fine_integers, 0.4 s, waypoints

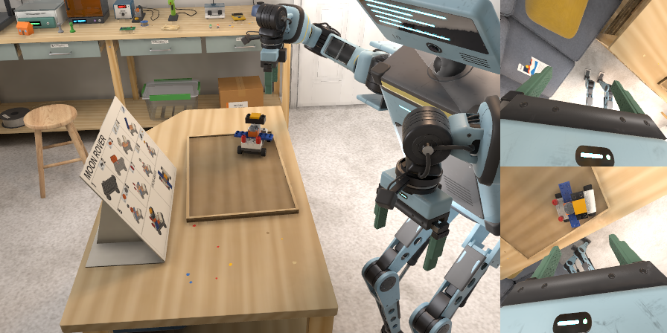R 313 -488 1059, -1 0 -100, -65 -76 0, 90. L 497 283 1080, 0 0 -100, 0 -100 0, 110. Camera 1013 703 1628, -39 -75 -54, -88 47 -2
31274,-48765,105859,29448,-10861,-81,9025,49709,28291,108025,31410,6,16,11000

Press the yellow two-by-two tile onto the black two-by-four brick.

done
